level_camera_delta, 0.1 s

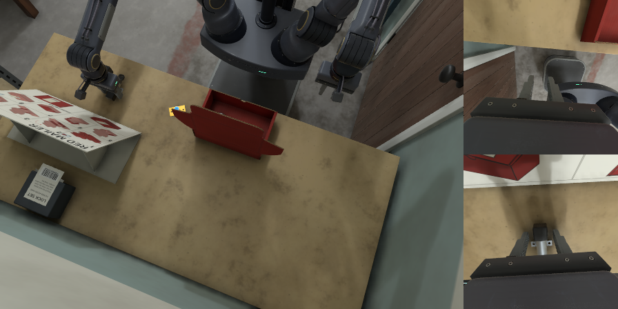R -414 1031 499, 0 100 0, -94 0 35, 50. L 302 898 436, 0 100 0, -93 0 37, 28. Base. Camera 1049, 1 97 26, 100 -1 0

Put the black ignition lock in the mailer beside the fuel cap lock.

R499500499500500500460 L500500500 B500500500
